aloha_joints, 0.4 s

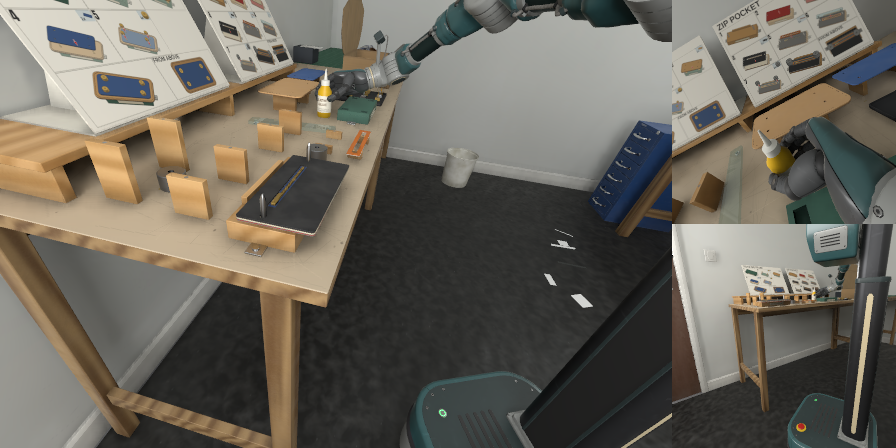R joints 27 90 -89 42 51 55 133, 369 -740 858, 72 52 -46, 58 -82 -1, 34, tips 16 21 124, 21 69 125, 4 70 125, -12 67 121, -28 67 109. Torso joints 631. Base. Camera 533 197 1075, -20 -80 -57, -98 19 8
[0.464, 1.566, -1.552, 0.727, 0.899, 0.967, 2.323, 0.35, 0.016, 0.021, 0.124, 0.021, 0.069, 0.125, 0.004, 0.070, 0.125, -0.012, 0.067, 0.121, -0.028, 0.067, 0.109, 0.631, 0.000, 0.000, 0.000]

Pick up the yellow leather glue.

[0.524, 1.765, -1.503, 1.076, 0.950, 0.808, 2.179, 0.19, 0.015, 0.035, 0.121, 0.021, 0.062, 0.123, 0.004, 0.066, 0.124, -0.013, 0.065, 0.121, -0.028, 0.067, 0.109, 0.631, 0.000, 0.000, 0.000]
